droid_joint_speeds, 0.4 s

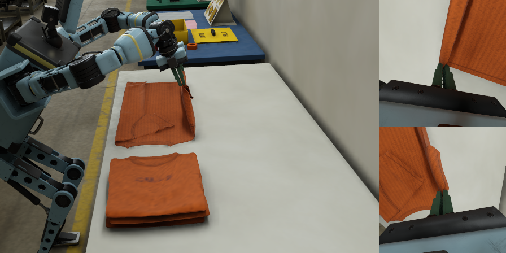R joints 148 34 -92 70 92 -91 -54, 679 -257 988, 32 0 -95, 95 1 32, 4. L joints -30 145 66 78 100 -70 -50, 685 256 877, 32 -1 -95, -95 0 -32, 4. Torso joints 251. Base. Camera 658 -1974 1584, 2 91 -41, 100 -4 -3

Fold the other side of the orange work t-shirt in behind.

[0.00, 0.32, 0.03, 0.68, -0.12, 0.09, 0.36, 0.94, 0.07, -0.14, -0.05, 0.31, -0.17, 0.14, 0.21, 1.00, 0.000, 0.000, 0.000, 0.000]
